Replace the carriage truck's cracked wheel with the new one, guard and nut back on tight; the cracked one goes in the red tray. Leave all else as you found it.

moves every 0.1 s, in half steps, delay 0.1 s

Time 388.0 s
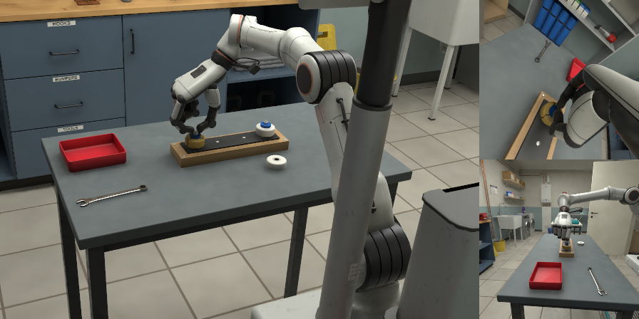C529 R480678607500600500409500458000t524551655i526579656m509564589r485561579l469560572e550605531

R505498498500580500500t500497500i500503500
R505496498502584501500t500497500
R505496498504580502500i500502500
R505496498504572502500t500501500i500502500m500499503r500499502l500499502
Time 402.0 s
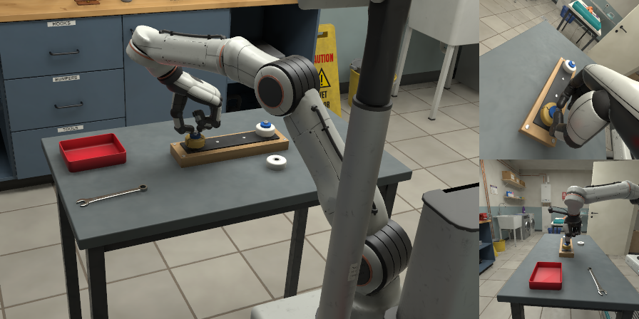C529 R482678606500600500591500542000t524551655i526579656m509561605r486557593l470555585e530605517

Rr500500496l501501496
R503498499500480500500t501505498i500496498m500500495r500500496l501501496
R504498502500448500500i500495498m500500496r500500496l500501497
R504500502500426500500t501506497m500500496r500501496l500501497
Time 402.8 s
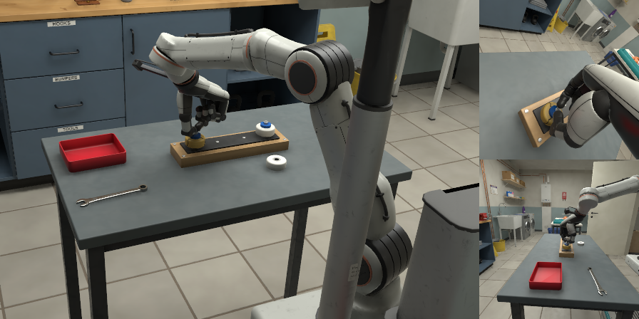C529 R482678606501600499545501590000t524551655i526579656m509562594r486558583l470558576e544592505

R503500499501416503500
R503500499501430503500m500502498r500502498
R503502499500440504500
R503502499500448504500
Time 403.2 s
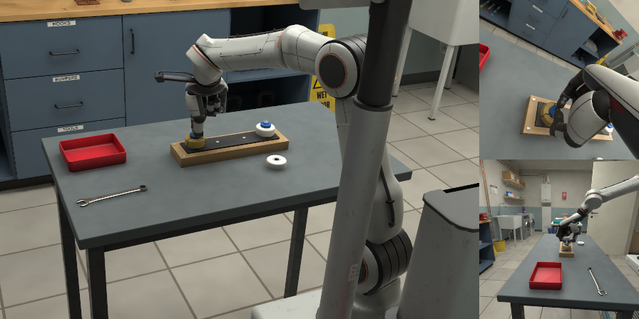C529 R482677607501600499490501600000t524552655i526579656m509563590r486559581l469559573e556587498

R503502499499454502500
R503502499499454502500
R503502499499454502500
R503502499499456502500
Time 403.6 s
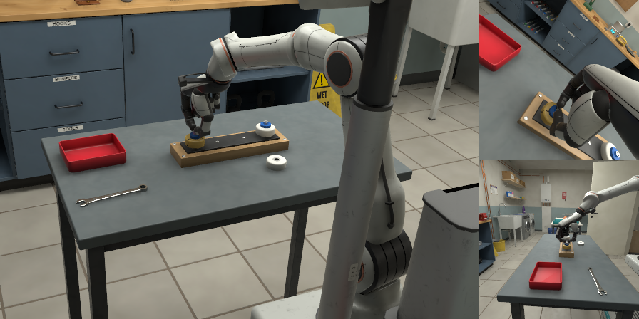C529 R481677607501600499449501586000t524552655i526580656m509564589r486560580l469559573e559586499

R502502501499456502500
R500502500499454502500
R500502500499452502500
R500502500497446503500
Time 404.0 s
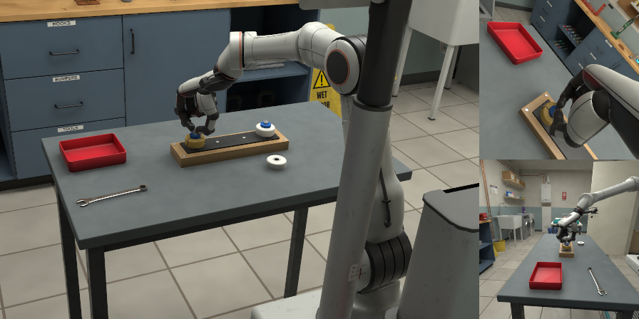C529 R481677607501600500423501563000t524552655i526579656m509564589r486560580l469559573e559587503

R500502500497438501500
R500502500497432501500
R500502500497424501500
R498502499497418503500
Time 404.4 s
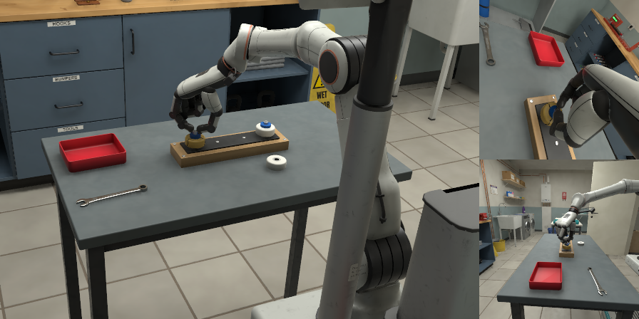C529 R481677607501600501404501529000t524552655i526579656m509564589r486560580l469559573e557591513

R498502499496416500500
R498502499496426500500t501505498i501496499
R501502498496456500500t500501499i500499499
R501502498496494500500t500499500i500501500
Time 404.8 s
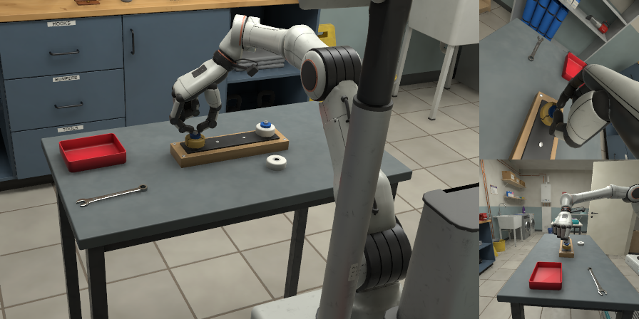C529 R480677607500600501407501464000t525551655i526579656m509564589r486560580l469559573e551603529

R503502499496536498500t499498500i499502500
R504500500498568499500t500498500i500503500
R505498498500582500500t500497500i500503500
R505496498502584501500
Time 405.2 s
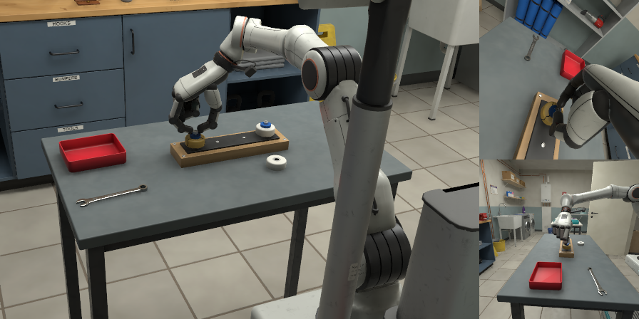C529 R480678607501600499401501483001t524550655i526581656m509564589r486560580l469559573e553599525

R505496498504578502500t500499500i500502500m500500501r500500501l500500501
R505494498505572502500i499501500m500499507r500497504l501498505
R503494497504562500500t500501500m500497510r500498509l500498504
R502496496504556500500m500498511r500499506l501498508
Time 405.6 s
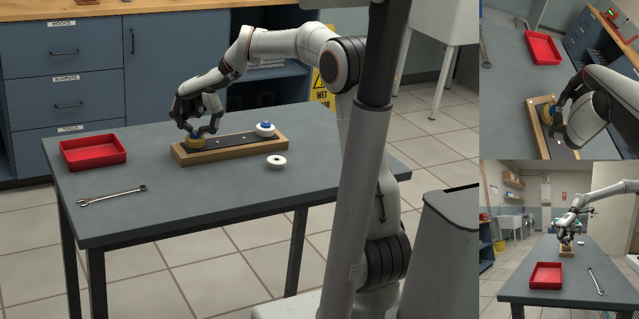C529 R481678607500600498406501535004t524548655i526584656m509564590r486560580l469559573e558590509

R502496496504552500500m500498506r500499504
R502496495503546499500m500500503r500500503l501499506
R502496496503544499500m500501503r500500503
R502496496503544499500m500501503r500500503
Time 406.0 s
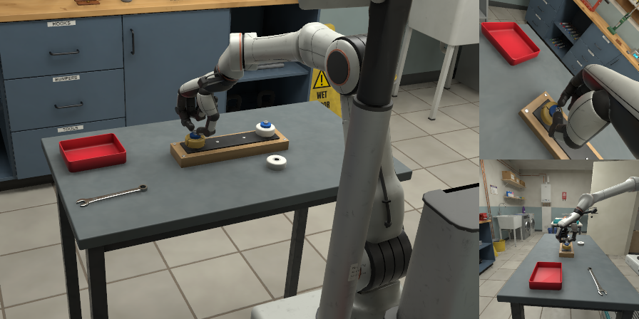C529 R481678607500600499432501573002t524549655i525584656m509560602r486557589l470556582e559587501

R502494496503546499500r500500503
R502498496501546498500m500501502r500500503
R501498498501548498500
R501496498502552496500
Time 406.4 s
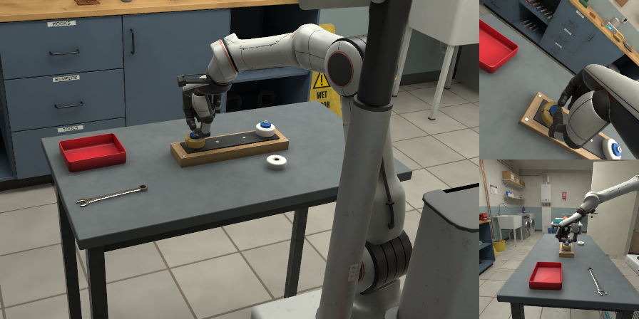C529 R482678607499600499461501592003t524549655i525584656m509561605r486557593l470556584e558586498

R503496499502558496500
R503498499501570498500
R502498496501584498500
R500496496502590496500
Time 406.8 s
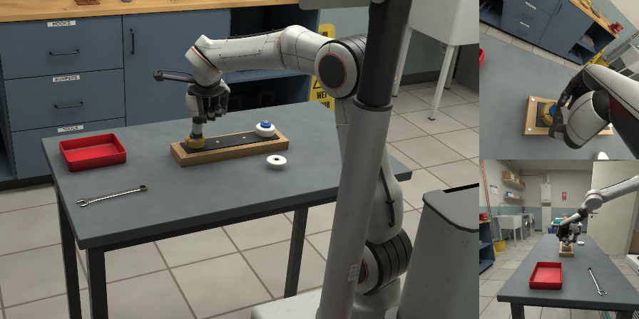C529 R482678607499600499504501600003t524549655i525584656m509562605r486557594l470556584e554587499

R499496497502590496500
R501498498500588496500t500504500i500497501
R501500498498586495500t500505500i500496501
R499500497497580497500t500505500i501495500
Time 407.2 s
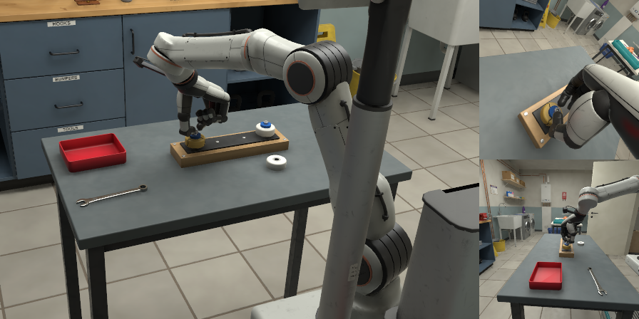C529 R482677606499600501566501575002t524549655i525584657m509562605r486557594l470556584e540595508

R499502497499556497500t501499499i501494499
R503502499499524497500i501494499
R503500497t501502498i500498499m499500499
Rt500505498i500497498m500500496r500500497l500500498
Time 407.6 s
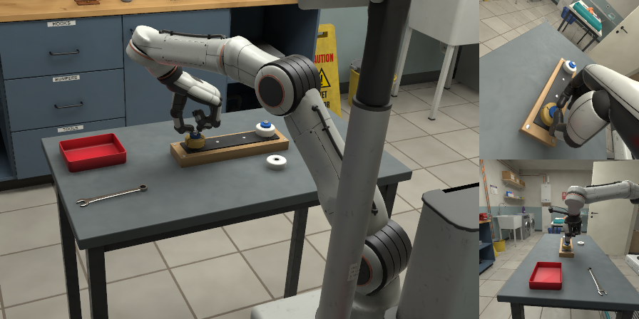C529 R481677606500600501590500543000t524551655i526579657m509562605r486557594l470556584e530605517

Rm500499495r500500496l501500496
R503500499500476500500m500500495r500500496
R504500500499444502500t500505498i501496498m500500495r500500496l501501496
R504500500499424502500t501506498i501495498m500500496r500500496l501501496
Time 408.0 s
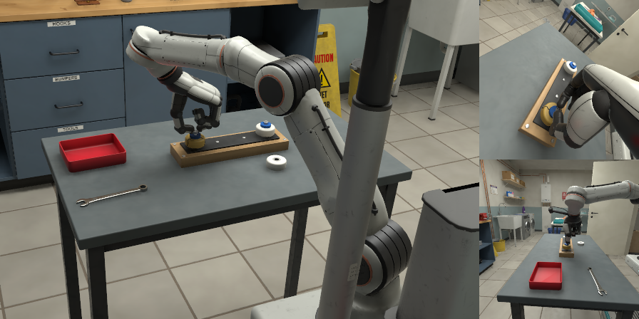C529 R481678606501600500587499549000t524551655i526579656m509562600r486557590l470556581e531603515

R504500500499416502500m500500496r500500496
R503500499499414502500t501507498m500500496r499501496l500501497
R503500499501410503500t501507497m500500496r499501496l500501497
R503500499501410503500m500500496r499501496l500501497
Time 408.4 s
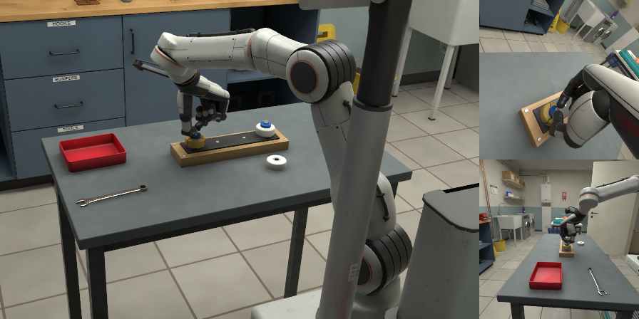C529 R482677606501600499543501590000t524551655i526579656m509562595r486557585l470557576e545592505

R503500499501418503500
R503500499501432503500m500501497r500502498l500501498
R503502499501442503500
R503502499501450503500
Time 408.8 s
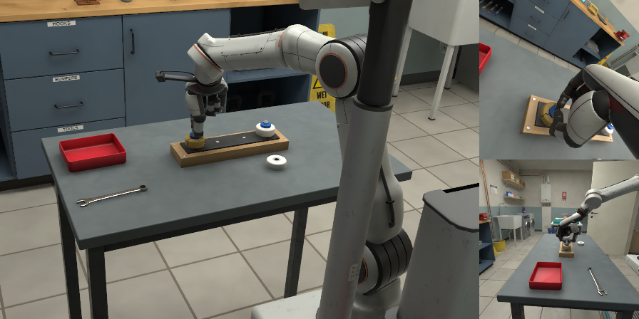C529 R482677607501600499483501599000t524552655i526580656m509562591r486558581l469558573e556587499

R503502499501454503500m500501499r499502499l500501499
R503502499499454502500
R503502499499454502500
R503502499499456502500
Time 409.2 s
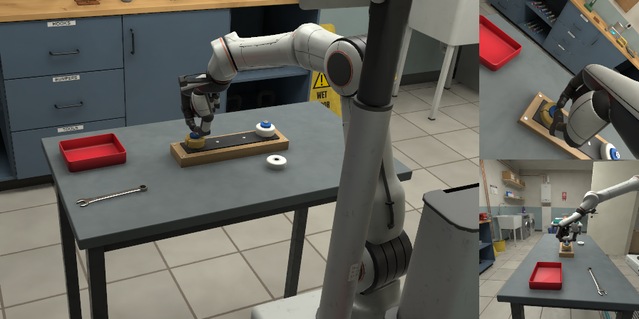C529 R481677607501600500448501585000t524552655i526580656m509564589r485561580l469560572e559586499

R502502501499456502500
R502502501498452504500
R500502500498450504500
R500502500499446502500
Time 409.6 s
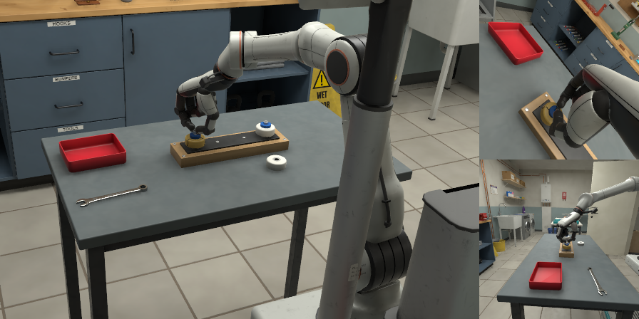C529 R481677607501600500422501562000t525551655i526579656m509564589r485561580l468560572e559587503

R500502500497440501500
R500502500497432501500
R500502500497422501500
R498502499497418501500
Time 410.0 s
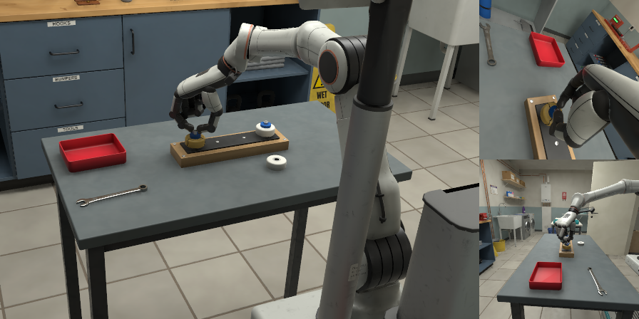C529 R481677607501600501402501522000t525551655i526579656m509564589r485561580l468560572e557592513

R498502499496416500500
R499502497496428500500t500505498i500497499
R501502498496460500500t500501500i500499500
R503502499496498500500t500499500i500501500
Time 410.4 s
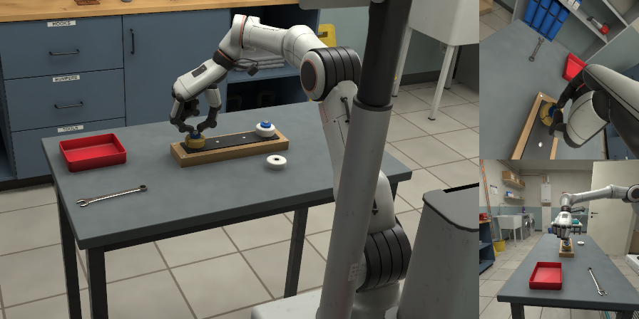C529 R480677607500600501405501468000t525551655i526579656m509564589r485561580l468560572e551603529

R503502499498540499500t500498500i500502500
R504500500498572499500t500497500i500503500
R505496498500584500500t500497500i500503500
R505496498504584502500
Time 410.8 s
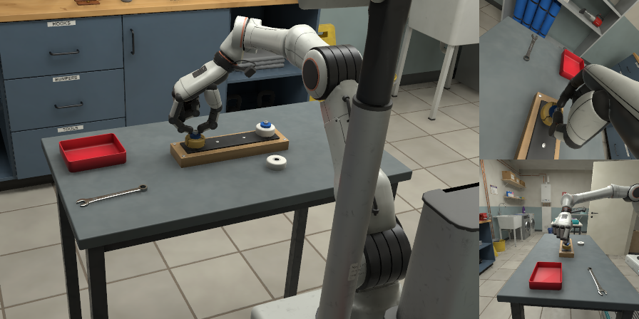C529 R480678607501600499401501485002t525549655i526581656m509564589r485561580l468560572e553599524

R505496498504576502500t500500499i500502500m500499503r500499502l500499502
R505496498504570502500t500501500i499501500m500499508r500498506
R503496497504562500500i499501500m500497510r500498505l501497507
R503494497504556500500m500499510r500498509l502496506
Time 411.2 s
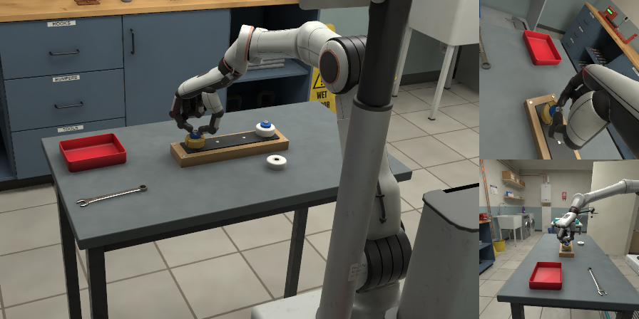C529 R481678607500600498409501542004t525548654i526584656m509563592r485559582l468559574e558590509

R502494496504550500500m499500507l501498507
R502496496503548499500m499501505r500499507l501499506
R502496496503546499500m500500503r500500503l501501504
R501496498503544499500m500500503r500500502l501500502
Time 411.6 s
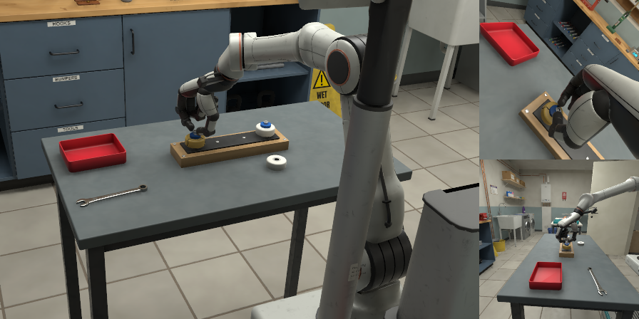C529 R481678607500600498433501574003t525548655i525585656m509561603r486557592l469555582e559587501

R501496498503544497500
R502498496502546496500
R502496496501550498500
R503496497503556499500
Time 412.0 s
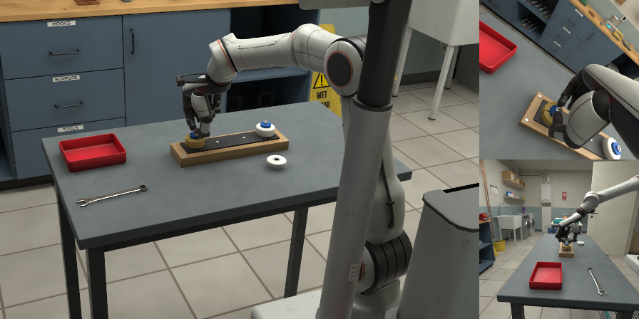C529 R482678607500600499462501593003t525548655i525585656m509561605r486557594l470555584e558586498

R503496497503562497500
R501498498502574496500
R501498498500586496500
R501498498500590496500
